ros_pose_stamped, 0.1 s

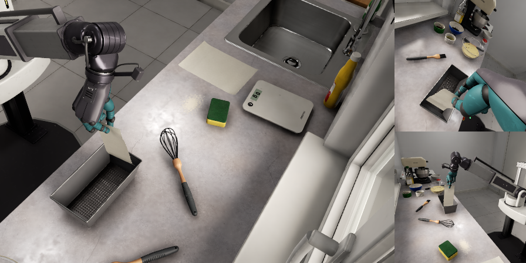R 668 -91 227, 9 25 -96, 0 -97 -25, 0, tips 20 40 122, 21 54 121, 7 36 87, -8 31 79, -18 32 70. Camera 1107 -541 1000, -25 58 -78, 85 52 11
pose: {position: {x: 0.6677, y: -0.0914, z: 0.2270}, orientation: {x: -0.991, y: 0.007, z: -0.042, w: 0.127}}
gripper: {position: 0.0000}
thumb: {thumb_x: 0.0198, thumb_y: 0.0401, thumb_z: 0.1217}
index: {index_x: 0.0212, index_y: 0.0538, index_z: 0.1207}
middle: {middle_x: 0.0068, middle_y: 0.0363, middle_z: 0.0866}
ring: {ring_x: -0.0084, ring_y: 0.0314, ring_z: 0.0785}
little: {little_x: -0.0180, little_y: 0.0320, little_z: 0.0704}

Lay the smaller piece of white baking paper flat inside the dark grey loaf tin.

pose: {position: {x: 0.6717, y: -0.0956, z: 0.1881}, orientation: {x: -0.992, y: 0.003, z: -0.003, w: 0.126}}
thumb: {thumb_x: 0.0207, thumb_y: 0.0439, thumb_z: 0.1207}
index: {index_x: 0.0210, index_y: 0.0519, index_z: 0.1201}
middle: {middle_x: 0.0068, middle_y: 0.0364, middle_z: 0.0867}
ring: {ring_x: -0.0085, ring_y: 0.0320, ring_z: 0.0782}
little: {little_x: -0.0174, little_y: 0.0322, little_z: 0.0706}
